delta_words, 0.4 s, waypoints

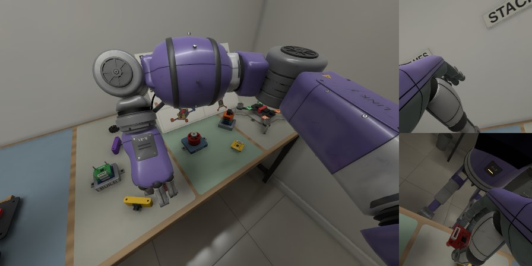R -78 285 140, -5 100 3, 40 5 -92, 36, tips 15 17 124, 24 69 125, 6 68 126, -10 41 59. L -436 10 220, -27 88 40, 69 47 -55, 96, tips 15 12 123, 21 -106 124, 4 -106 125, -13 -107 122. Base. Head -18 43. Camera 381, 0 68 73, 100 0 0

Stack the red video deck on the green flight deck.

R left 49 up 27 away 14 tipaway 5 cw 20 tipleft 16 close 15t500507499i500498500m500497499r500500501 L right 0 E501500
